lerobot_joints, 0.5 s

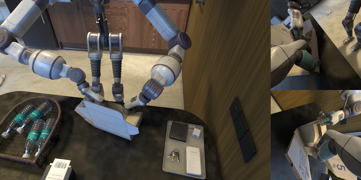R joints 74 34 -100 108 7 -40 14, 622 65 62, 64 -7 -76, 11 99 1, 0, tips 23 49 153, 25 66 154, 9 56 78. L joints 37 46 -33 95 78 -79 -68, 576 289 43, 0 13 -99, 2 99 13, 0, tips 34 -56 148, 23 -80 154, 9 -55 80. Torso joints 536. Base. Camera 1261 336 910, -72 -5 -70, -7 100 0
{"right_j1.pos": 74.1, "right_j2.pos": 33.6, "right_j3.pos": -100.0, "right_j4.pos": 107.8, "right_j5.pos": 6.9, "right_j6.pos": -39.7, "right_j7.pos": 13.8, "right_grip.pos": 0, "right_thumb_x.pos": 22.6, "right_thumb_y.pos": 49.2, "right_thumb_z.pos": 152.6, "right_index_x.pos": 25.3, "right_index_y.pos": 66.3, "right_index_z.pos": 154.2, "right_middle_x.pos": 8.6, "right_middle_y.pos": 56.1, "right_middle_z.pos": 78.5, "left_j1.pos": 36.6, "left_j2.pos": 46.3, "left_j3.pos": -32.7, "left_j4.pos": 95.2, "left_j5.pos": 77.6, "left_j6.pos": -79.1, "left_j7.pos": -67.8, "left_grip.pos": 0, "left_thumb_x.pos": 33.8, "left_thumb_y.pos": -56.1, "left_thumb_z.pos": 148.5, "left_index_x.pos": 23.2, "left_index_y.pos": -80.4, "left_index_z.pos": 153.6, "left_middle_x.pos": 9.1, "left_middle_y.pos": -55.0, "left_middle_z.pos": 80.1, "t1.pos": 536.3, "forward.pos": 0.0, "left.pos": 0.0, "turn_left.pos": 0.0}

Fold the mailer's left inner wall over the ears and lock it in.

{"right_j1.pos": 74.1, "right_j2.pos": 33.5, "right_j3.pos": -100.1, "right_j4.pos": 107.4, "right_j5.pos": 6.8, "right_j6.pos": -39.6, "right_j7.pos": 13.7, "right_grip.pos": 0, "right_thumb_x.pos": 29.7, "right_thumb_y.pos": 72.3, "right_thumb_z.pos": 143.6, "right_index_x.pos": 29.2, "right_index_y.pos": 43.5, "right_index_z.pos": 143.6, "right_middle_x.pos": 8.6, "right_middle_y.pos": 56.1, "right_middle_z.pos": 78.4, "left_j1.pos": 36.9, "left_j2.pos": 45.7, "left_j3.pos": -33.7, "left_j4.pos": 94.0, "left_j5.pos": 77.1, "left_j6.pos": -79.6, "left_j7.pos": -69.6, "left_grip.pos": 0, "left_thumb_x.pos": 25.8, "left_thumb_y.pos": -74.4, "left_thumb_z.pos": 139.9, "left_index_x.pos": 28.2, "left_index_y.pos": -51.6, "left_index_z.pos": 142.7, "left_middle_x.pos": 9.1, "left_middle_y.pos": -55.8, "left_middle_z.pos": 78.7, "t1.pos": 536.1, "forward.pos": 0.1, "left.pos": 0.0, "turn_left.pos": 0.0}
